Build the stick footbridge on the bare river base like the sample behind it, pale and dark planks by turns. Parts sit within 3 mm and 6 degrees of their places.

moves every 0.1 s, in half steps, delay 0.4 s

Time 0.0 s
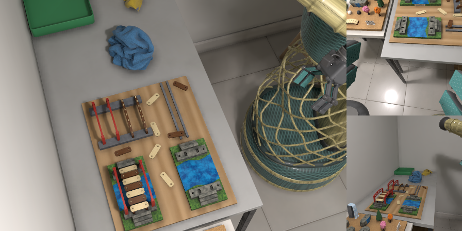C561 R598796430443572461478532592112e541725525

hold
R487504502500494500500
R465510507503486500500
R439518514506476500500
R421522517507468498500
R411524519507464498500
R409526518507462501500
R409526518507462501500
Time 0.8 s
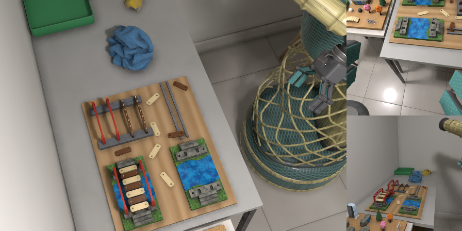C561 R593797431446573458471531591112e538726530

R409526518507464501500
R409526520507464501500
R409526520509464502500
R408526519507462504500
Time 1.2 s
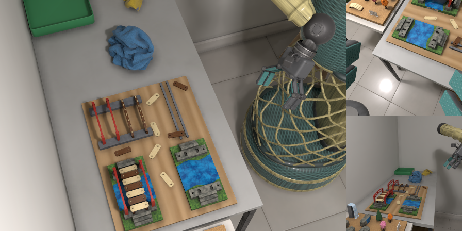C561 R573803434458575449447525581112e527734553

R408526516506462502500
R406526518506464502500e493532567
R408526519506464505500e495530556
R408526519506462505500e496530551
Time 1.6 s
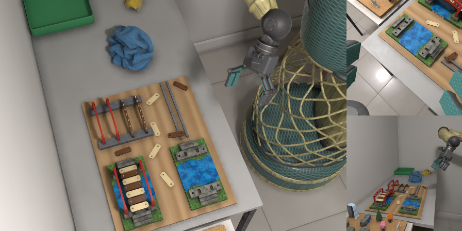C561 R556808438470578445429521567112e521740575

R409526518506462505460e495538540
R409526518505464507460e493550530
R408526519506464508460
R408526519506462508460
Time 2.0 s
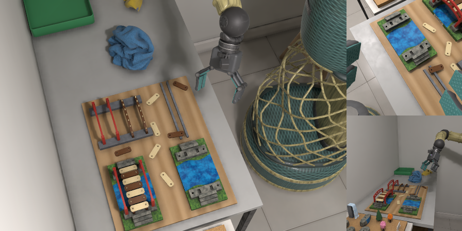C561 R533815443486581442411515542112e519747590

R406526518504462508460
R406530518504464508471
R406534518502464510500
R409540518502464510500
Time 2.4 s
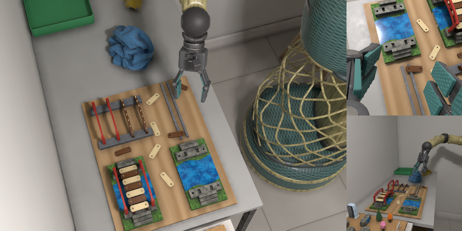C561 R512821447499583444402510516065e518757598

R414550519502466510500
R429554513502470507500
R448556509500478506500
R469548505500488506500
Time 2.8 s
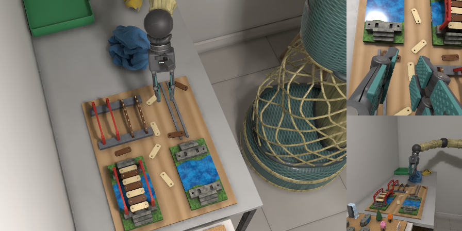C561 R491828451509584447401504488028e516770598

R487536502
R498522499
R501508498500500500500
hold
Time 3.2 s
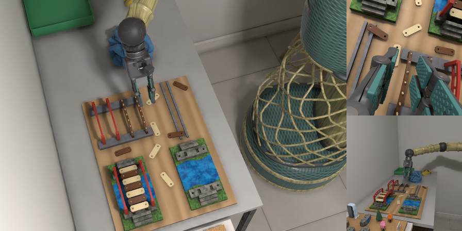C561 R477840454517585450405500469028e516782593

hold
hold
R500504500
R496520499
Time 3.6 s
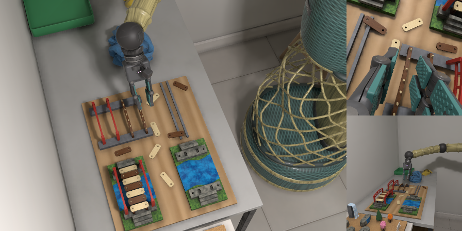C561 R476844454516585451405500468028e516785592

R490538499
R487554500500502500500
R486562501
R489558501
R494550500
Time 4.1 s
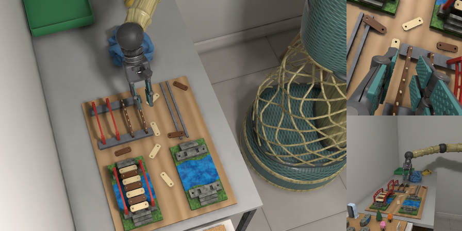C561 R476846454516585451405500468028e516786591

R500538500
R500524500
R500512500
hold
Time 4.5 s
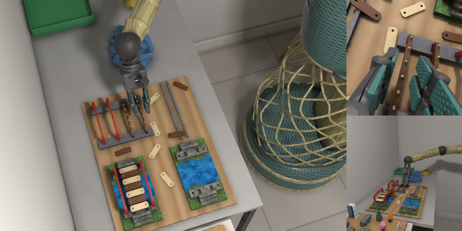C561 R473858454516585451405500469028e516793589

hold
hold
R501500498500500500472
hold
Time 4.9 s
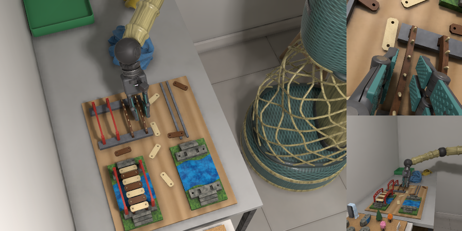C561 R473864454516585451405500469028e517796589

hold
R500498500
hold
hold
hold
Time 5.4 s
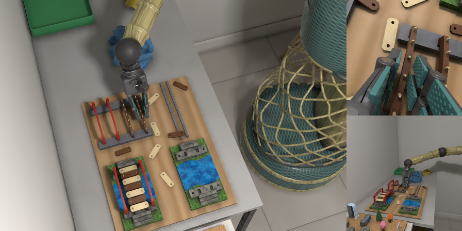C561 R473864454516585451405500469020e517796589

hold
R500480500
R503458497
R517442486
R534442469
R554454449
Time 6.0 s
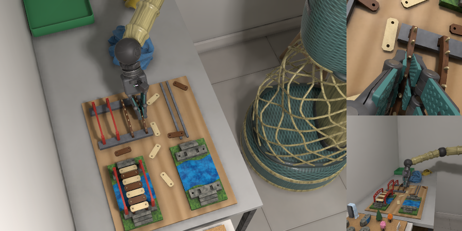C561 R473864454516585451405500469007e517796589

R567474436
R572486430
R572490430
R572490430
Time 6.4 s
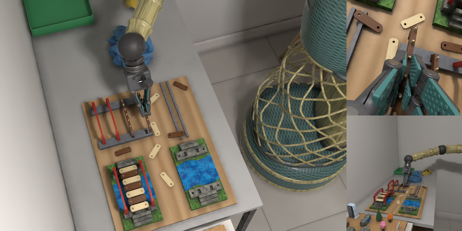C561 R478852450516585450405499469007e516789588

R575488430
R572490430
R572492430
R574494431
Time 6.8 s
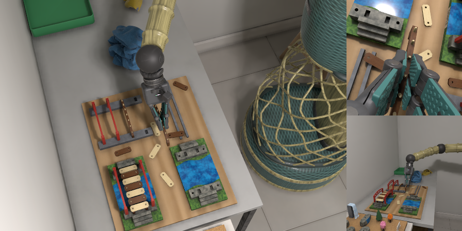C561 R494849434516586451405500469007e515785579

R572496433
R567504436e510502438
R560512441
R546526455
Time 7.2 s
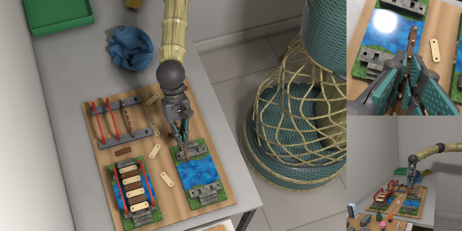C561 R510847419516585451405500469007e516782567

R532538472
R517534486
R507526495
R500514500
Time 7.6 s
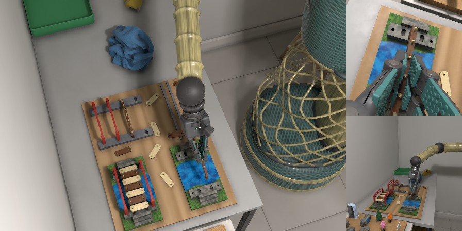C561 R524849405516586451405500469007e518781553

R500504500
hold
hold
R503504500
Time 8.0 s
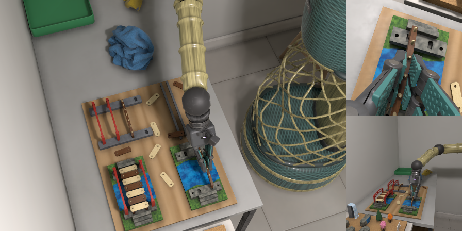C561 R527855402516585450405500469007e520785549

R503510500
R503510500
R500508500
R500506500
R500508500
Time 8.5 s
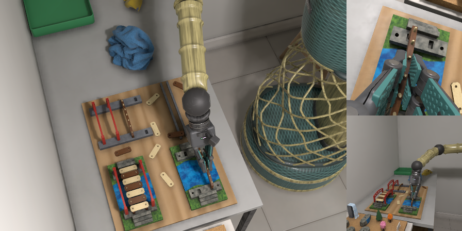C561 R527856402516585450405500469007e520786549

R500512500
R500514500
R500508500
hold
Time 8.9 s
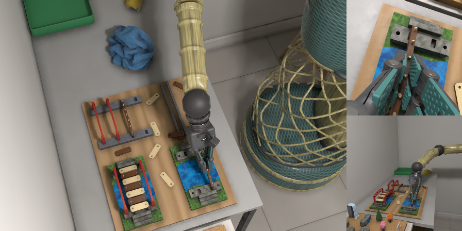C561 R527858402516585450405500469007e520787549

hold
R500500500500500500512
hold
hold
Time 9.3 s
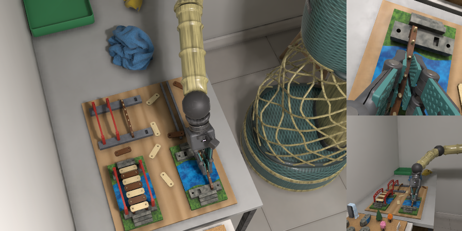C561 R527860402516585450405500469007e520788548

hold
hold
hold
R500480500
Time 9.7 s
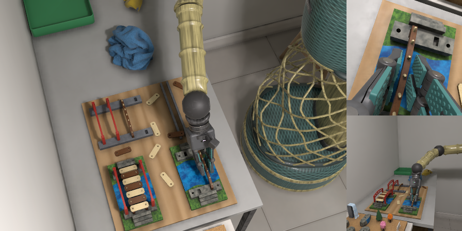C561 R527861402516585450405500469019e520788548

R500458500
R496444505
R488444511500500500509
R457460532
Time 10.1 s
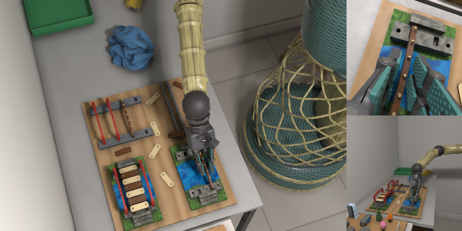C561 R527861402516585450405500469019e520788548

R426480553
R412494564
R410500566
R413502563
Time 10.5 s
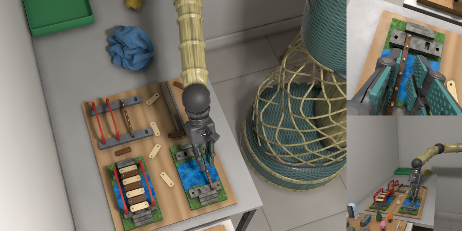C561 R526850403516585450405499469019e519782550

R411502561498500499500e494524550
R413502563e495524546
R412504564
R410500563
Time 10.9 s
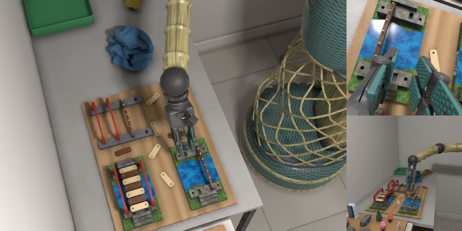C561 R511847414516585450405500469028e517783562

R414504561
R413504563
R418506559
R429508553
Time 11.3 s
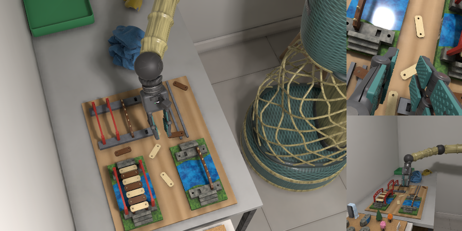C561 R489848430517585450405500469028e516788573

R445512540
R465516526
R483518511
R493512505
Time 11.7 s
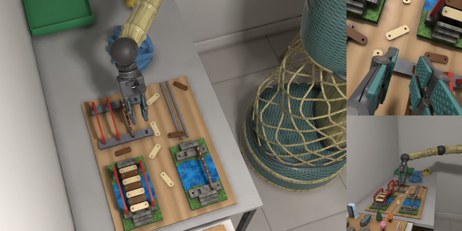C561 R470849444517585450405500469028e516790579

hold
hold
hold
R501516498
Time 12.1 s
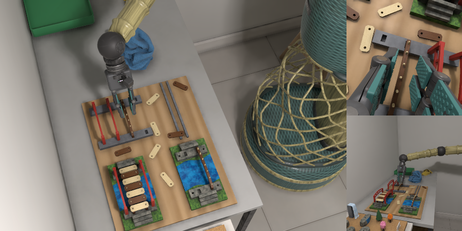C561 R462852450517585450405500469028e516793580

R501534498
R501544498
R501542498
R501532498
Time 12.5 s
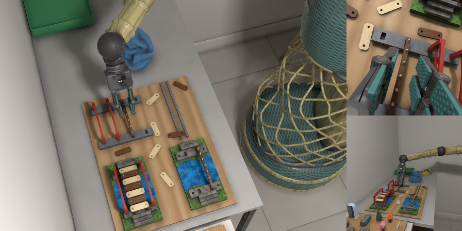C561 R461853451516585450405500469028e516793580

R500520500
R500510500
R500504500
hold
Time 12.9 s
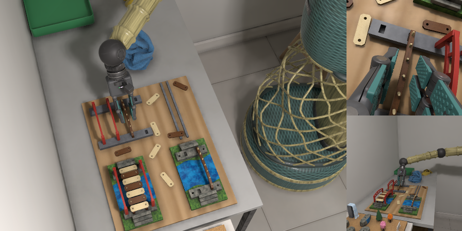C561 R461862450517585450405500469028e517798579

hold
R500498500498500499472
hold
R500500500500500500500
hold
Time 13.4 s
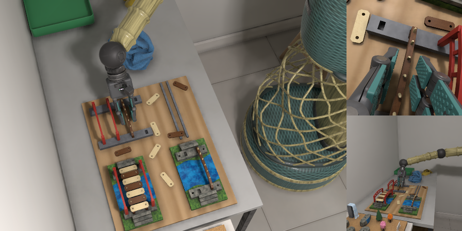C561 R461864450516585450405500469028e517799579

hold
hold
R500478500
R505456497
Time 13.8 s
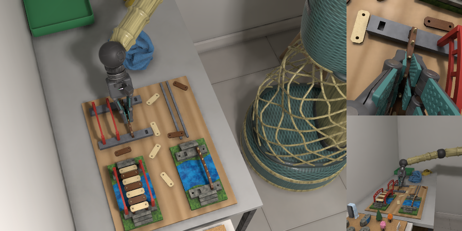C561 R461864450517585449405500469007e517799579

R530452473
R557462448
R574476431
R579486428
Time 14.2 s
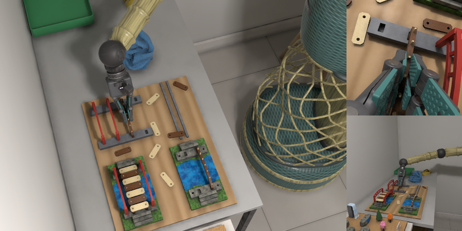C561 R461861450517584449405500469007e517799579

R579490428
R579490428
R579492428
R580492427
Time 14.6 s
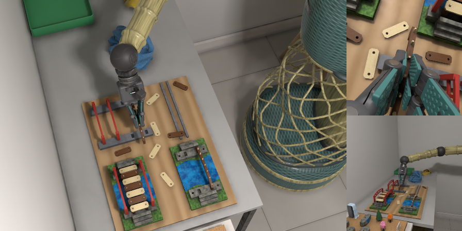C561 R474854439517585450405500469007e516793576

R580490427
R579492428
R577496431
R574502434
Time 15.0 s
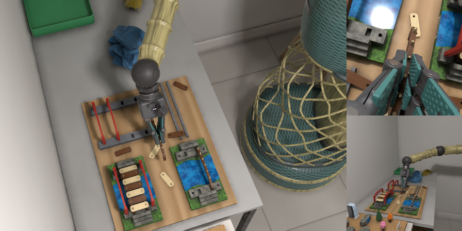C561 R489852425517585450405500469007e516790567

R561510444
R547518456
R529524475
R513524490
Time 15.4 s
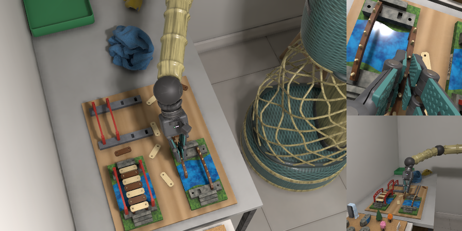C561 R508851407517585450405500469007e518788555

R501516498
hold
hold
R502498501502500501500
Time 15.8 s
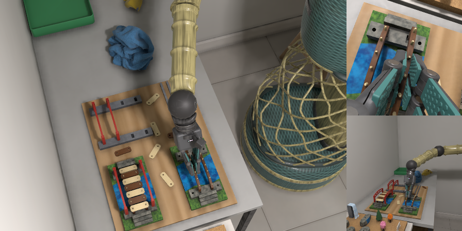C561 R517855399517585449405500469007e521789546

hold
hold
R500500500
R502502501498500499500
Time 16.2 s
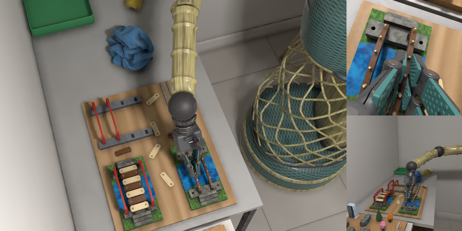C561 R517857399517585449405500469007e521790546

R502504501
R500504500
R500506500
R500508500
R500512500
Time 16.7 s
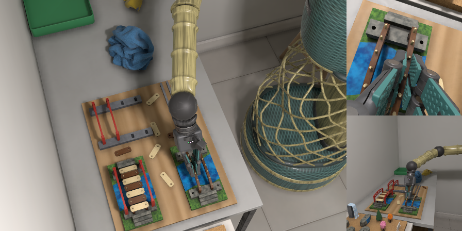C561 R518857399517585450405500469007e521790546

R500514500
R500510500
hold
hold
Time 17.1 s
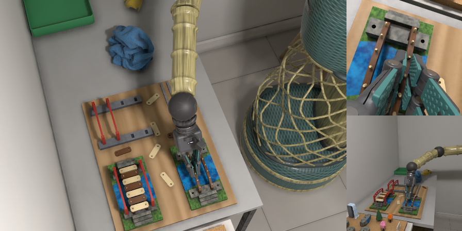C561 R517858399517585449405500469007e521791546

R500500500499500502512
hold
R500500500500500500500
hold
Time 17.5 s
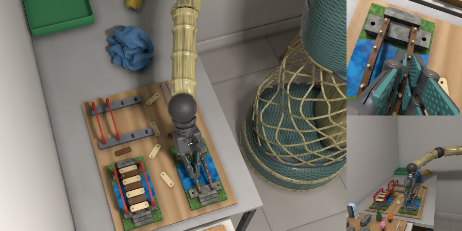C561 R517860399517584449405500469007e521792546

hold
hold
R502480501
R500460500
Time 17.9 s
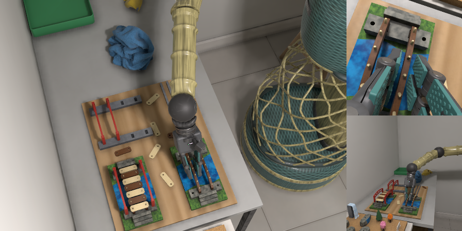C561 R517860399517584449405500469019e521792546

R500448500500502500500
R498448499502506501540
R488464495503518500540
R481484494503528500540
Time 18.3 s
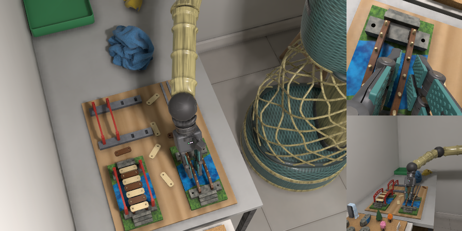C561 R517857399516584449405500469019e521791546

R477498493503534500532
R477502493503536500500
R475504495503536500500
R477504493502536501500
